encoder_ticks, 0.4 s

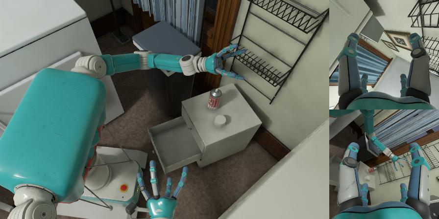R joints 50 40 -1 114 121 -71 36, 436 -118 702, -13 99 -7, 95 14 29, 126, tips 0 -73 123, 72 0 123, 0 72 123, -72 0 123. L joints 42 52 -9 106 -28 -15 -3, 670 320 732, 87 -26 41, 32 94 -10, 126, tips 0 73 123, 73 0 123, 0 -73 123, -73 0 123. Torso joints 140. Camera 500 -303 1369, -11 52 -85, 99 13 -5
2616,2506,2038,3350,3420,1238,2458,126,0,-73,123,72,0,123,0,72,123,-72,0,123,2525,2637,1944,3257,1733,1874,2012,126,0,73,123,73,0,123,0,-73,123,-73,0,123,140

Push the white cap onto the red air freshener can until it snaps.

2616,2506,2038,3350,3420,1238,2458,126,0,-73,123,72,0,123,0,72,123,-72,0,123,2589,2682,1765,3205,1789,1680,2216,126,0,73,123,73,0,123,0,-73,123,-73,0,123,140
